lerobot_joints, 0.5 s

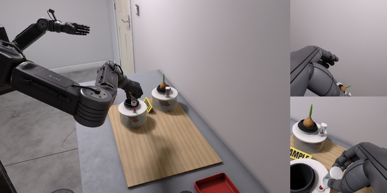R joints 53 56 -72 114 28 -72 100, 532 -223 186, 14 24 -96, 85 -52 0, 17, tips 13 24 105, 20 54 105, 6 54 105, -8 36 47, -18 35 43. L joints 11 49 2 119 79 -43 83, 528 218 418, 27 -96 -3, -93 -27 27, 81, tips 13 10 103, 18 -89 104, 3 -89 105, -11 -90 102, -24 -88 86. Torso joints 896. Base. Camera 22 -961 746, 52 67 -53, 77 -63 -4
{"right_j1.pos": 52.9, "right_j2.pos": 56.1, "right_j3.pos": -72.0, "right_j4.pos": 114.3, "right_j5.pos": 28.0, "right_j6.pos": -72.3, "right_j7.pos": 100.2, "right_grip.pos": 22, "right_thumb_x.pos": 12.9, "right_thumb_y.pos": 23.8, "right_thumb_z.pos": 104.5, "right_index_x.pos": 19.7, "right_index_y.pos": 54.1, "right_index_z.pos": 105.2, "right_middle_x.pos": 5.5, "right_middle_y.pos": 53.5, "right_middle_z.pos": 105.4, "right_ring_x.pos": -8.3, "right_ring_y.pos": 35.6, "right_ring_z.pos": 47.3, "right_little_x.pos": -18.4, "right_little_y.pos": 35.0, "right_little_z.pos": 43.0, "left_j1.pos": 11.3, "left_j2.pos": 48.8, "left_j3.pos": 2.1, "left_j4.pos": 119.2, "left_j5.pos": 78.9, "left_j6.pos": -43.5, "left_j7.pos": 83.1, "left_grip.pos": 100, "left_thumb_x.pos": 12.6, "left_thumb_y.pos": 10.3, "left_thumb_z.pos": 103.3, "left_index_x.pos": 17.8, "left_index_y.pos": -89.0, "left_index_z.pos": 104.3, "left_middle_x.pos": 3.3, "left_middle_y.pos": -89.5, "left_middle_z.pos": 105.3, "left_ring_x.pos": -10.6, "left_ring_y.pos": -90.1, "left_ring_z.pos": 102.1, "left_little_x.pos": -23.7, "left_little_y.pos": -87.9, "left_little_z.pos": 85.8, "t1.pos": 895.9, "forward.pos": 0.0, "left.pos": 0.0, "turn_left.pos": 0.0}

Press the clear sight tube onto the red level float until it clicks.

{"right_j1.pos": 52.8, "right_j2.pos": 55.2, "right_j3.pos": -72.2, "right_j4.pos": 113.1, "right_j5.pos": 27.7, "right_j6.pos": -70.8, "right_j7.pos": 99.2, "right_grip.pos": 3, "right_thumb_x.pos": 14.9, "right_thumb_y.pos": 45.6, "right_thumb_z.pos": 97.2, "right_index_x.pos": 18.1, "right_index_y.pos": 44.4, "right_index_z.pos": 102.0, "right_middle_x.pos": 4.9, "right_middle_y.pos": 41.9, "right_middle_z.pos": 100.2, "right_ring_x.pos": -8.4, "right_ring_y.pos": 34.9, "right_ring_z.pos": 47.6, "right_little_x.pos": -18.0, "right_little_y.pos": 34.7, "right_little_z.pos": 43.3, "left_j1.pos": 11.2, "left_j2.pos": 48.8, "left_j3.pos": 2.1, "left_j4.pos": 119.2, "left_j5.pos": 79.0, "left_j6.pos": -43.4, "left_j7.pos": 83.0, "left_grip.pos": 100, "left_thumb_x.pos": 12.6, "left_thumb_y.pos": 10.3, "left_thumb_z.pos": 103.3, "left_index_x.pos": 17.8, "left_index_y.pos": -89.0, "left_index_z.pos": 104.3, "left_middle_x.pos": 3.3, "left_middle_y.pos": -89.5, "left_middle_z.pos": 105.3, "left_ring_x.pos": -10.6, "left_ring_y.pos": -90.1, "left_ring_z.pos": 102.1, "left_little_x.pos": -23.7, "left_little_y.pos": -87.9, "left_little_z.pos": 85.8, "t1.pos": 895.9, "forward.pos": 0.2, "left.pos": 0.0, "turn_left.pos": 0.0}
